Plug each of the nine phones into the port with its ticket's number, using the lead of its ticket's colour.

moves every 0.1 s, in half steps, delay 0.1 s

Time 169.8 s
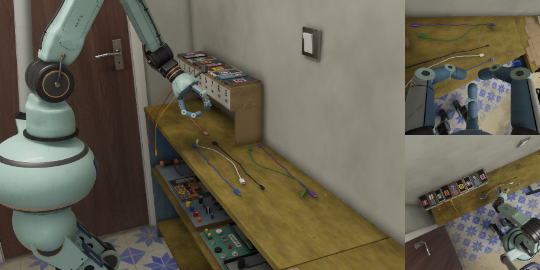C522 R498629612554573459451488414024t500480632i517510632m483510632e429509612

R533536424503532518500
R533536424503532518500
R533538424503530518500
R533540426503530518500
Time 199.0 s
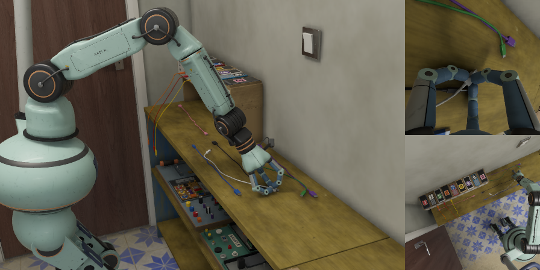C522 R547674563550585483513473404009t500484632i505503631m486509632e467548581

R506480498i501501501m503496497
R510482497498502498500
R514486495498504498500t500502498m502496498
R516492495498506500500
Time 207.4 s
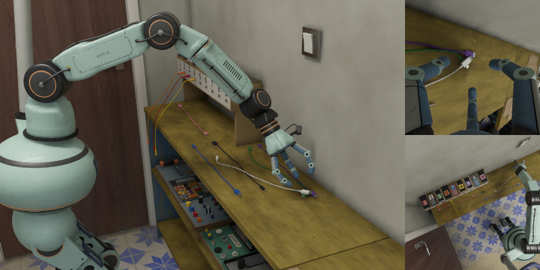C522 R563661556547580461495459409069t500450647i533519647m466520647e469552585

R490500505490502495500t500512500i490494500m511494500
R490502505490500495500t500512500i489494500m511494500
R490502505492500495500t500512500i495497500m505497500
R492502503491502493500t500512500i495497500m505497500
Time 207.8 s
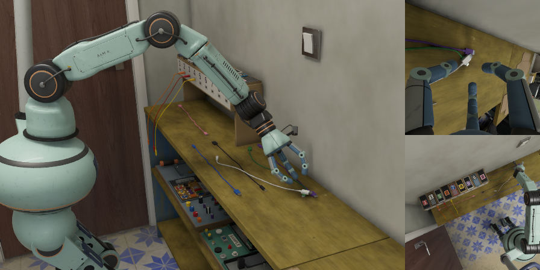C522 R561661557549575456492453412040t500465647i521512647m478513647e469552587

R490500503493500492500t500512500
R490500503493498492500t500506498i490494496m510494496
R490500503493498492500t500504500i499500500m501499500
R492502505495498490500t500507498i493496497m508495497
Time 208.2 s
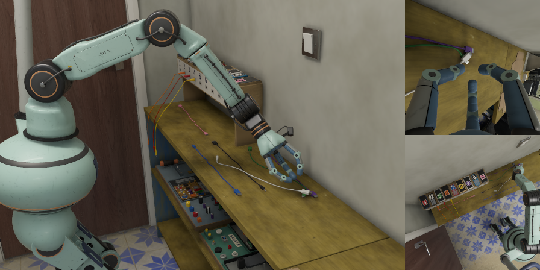C522 R559661557553570452490449415022t500477646i514508645m485509645e469551589

R492502505495498490500t500513495i486492492m514492492
R490502503497498490500t500500501i504502501m497502501
R490500503499496490500
R490500501499496490500
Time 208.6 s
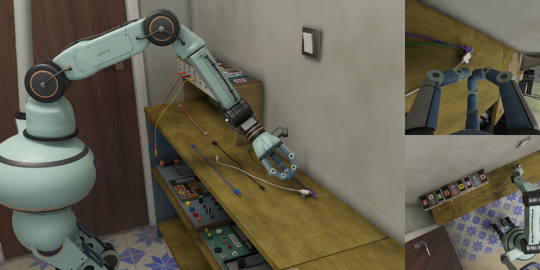C522 R558661558559564451487448416011t500484645i511506643m489506643e468550590

R490502503499496490500
R490502503501494490500t500499500
R492500503503494490500
R490502501505494492500
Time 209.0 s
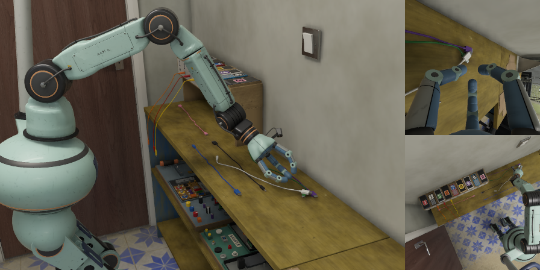C522 R556661559566560454487449415025t500480647i518510646m483510646e468549589

R490502503505494492500
R492500503507494491500
R492502503507494491500
R492504501507494491500
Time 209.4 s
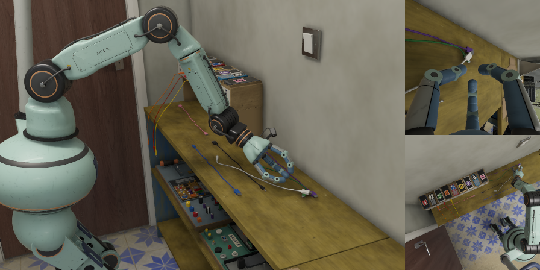C522 R554661559571557460487454412025t500479647i518510646m483510646e467548588

R494504500506496494500
R496506500504498498500
R498506500502498498500
R500506500
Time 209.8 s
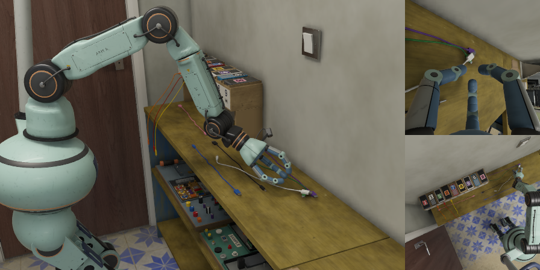C522 R553662560574556464488458410025t500479647i518510646m483510646e468549586

R500508500
R500508500
R500508500
R500508500
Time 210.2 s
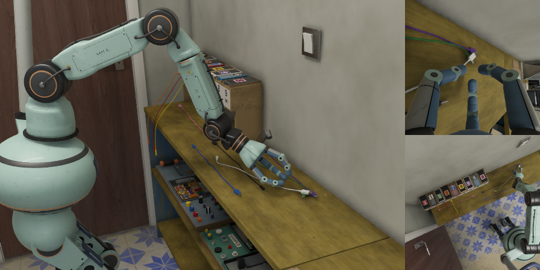C522 R553664560575556464488458410025t500479647i518510646m483510646e468550586

R500508502
R500506502
R500506500
hold
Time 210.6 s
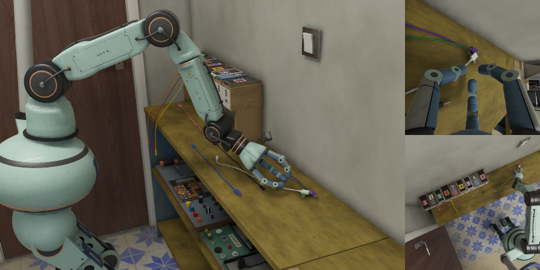C522 R553665560575556464488458410025t500479647i518510646m483510646e469551586

hold
hold
R510504497
R520508495502502500500
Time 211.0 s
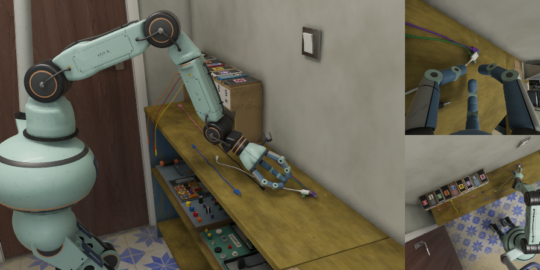C522 R554666560575556464488458410025t500479647i518510646m483510646e469552586

R532514492
R537516489500502500500
R531516490
R524516492
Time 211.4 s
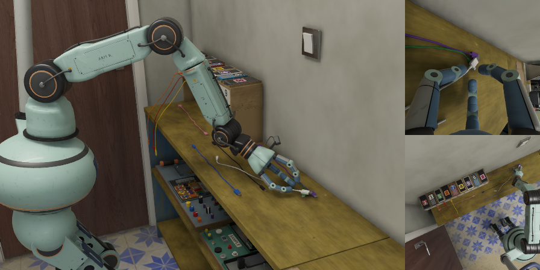C522 R561669557574556463487459410025t500479647i518510646m483510646e471558585

R516512495
R510508495
hold
hold
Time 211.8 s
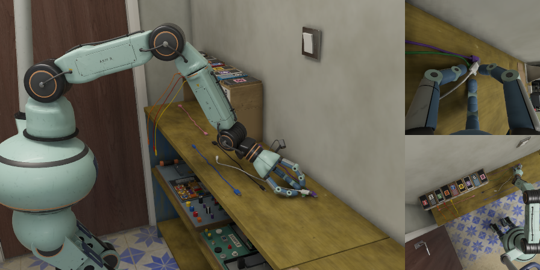C522 R563671557574556463487459410025t500479647i518510646m483510646e472561584

hold
R502502500t500505500i496498500m504498500
R504506500
R502506500t500505500m504498500
R500504500t500505500i496498500m504498500
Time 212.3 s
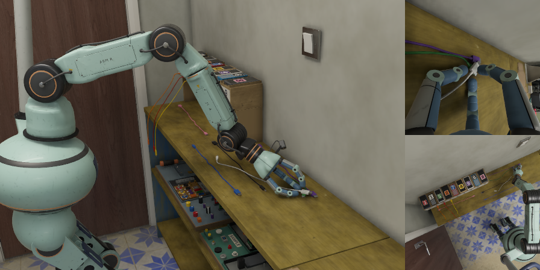C522 R563672557574556464487459410017t500484647i515509646m486508646e472562584

R500506500t500505500i496498500m504498500
Rt500505500i496498500m504497500
R500504500t500505500i496498500m504497500
Rt500505500i496498500m504497500
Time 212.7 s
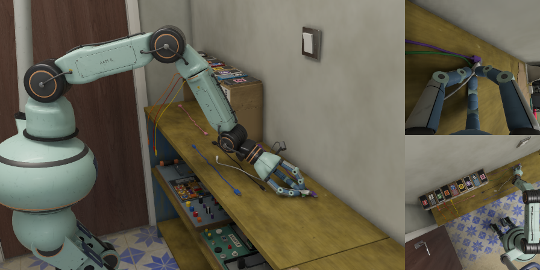C522 R563673557575556464487459410007t500490646i511506646m490506646e472562584

Rt500505500i496498500m502498500
Rt500500499i496497500m499499500
Rt500504498i497498498m504496498
Rt500508496i492495495m509493495
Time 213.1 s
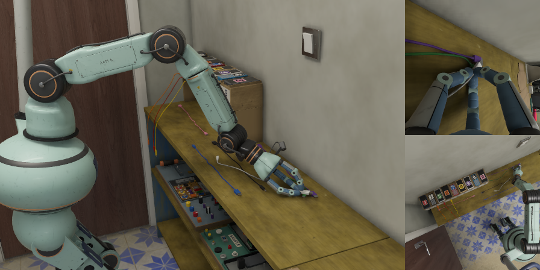C522 R563673557575556464487459410004t500492647i508505647m491507647e472562584

hold
hold
hold
R500500500
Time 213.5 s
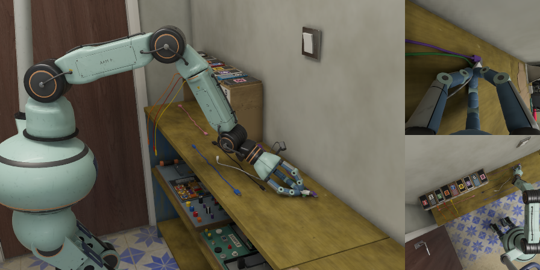C522 R563673557575556463487459410002t500493647i508505647m492506647e472562584

R500498500
R500494500
R500486500
R500474500
